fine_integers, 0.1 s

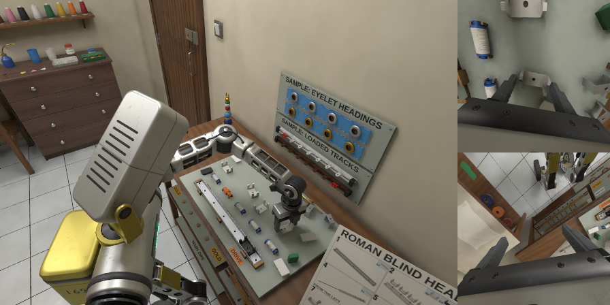R 270 -300 315, 0 0 -100, 0 100 0, 110. L 521 160 49, 0 0 -100, 96 27 0, 67. Base. Camera 259 -367 862, 8 77 -64, 99 -11 -1
26995,-29953,31492,-1,-31415,-10,11000,52069,15997,4869,-18969,-25018,-4,6731,0,0,0

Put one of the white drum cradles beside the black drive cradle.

27000,-29952,31489,-1,-31414,-10,11000,52077,15996,4862,-18969,-25020,-4,5231,-18,5,2
